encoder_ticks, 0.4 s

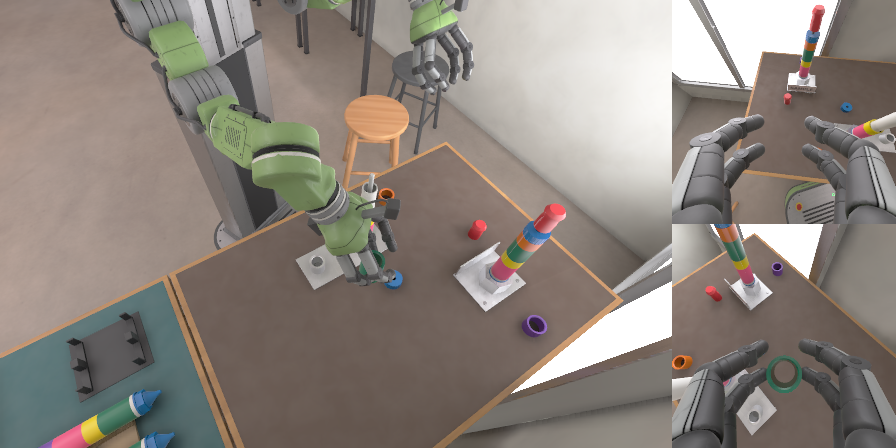R joints 17 -16 58 74 58 -110 86, 569 -245 233, 48 25 -84, 47 -89 1, 32, tips 18 -24 146, 18 24 147, -18 26 147, -18 -26 147. L joints 1 -53 70 106 42 -100 106, 467 155 309, 64 -18 -74, -28 -96 0, 44, tips 18 30 147, 18 -30 146, -18 -30 146, -18 30 147. Torso joints 787. Camera 670 -509 747, -33 45 -83, 80 60 1
2236,1865,2703,2890,2703,797,3029,32,18,-24,146,18,24,147,-18,26,147,-18,-26,147,2059,1447,2844,3256,2525,915,3255,44,18,30,147,18,-30,146,-18,-30,146,-18,30,147,787

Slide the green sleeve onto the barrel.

2131,1768,2847,2952,2740,677,3192,33,18,-24,147,18,25,146,-18,19,145,-18,-19,145,2059,1446,2845,3257,2525,915,3255,45,18,30,147,18,-30,147,-18,-31,146,-18,30,147,787
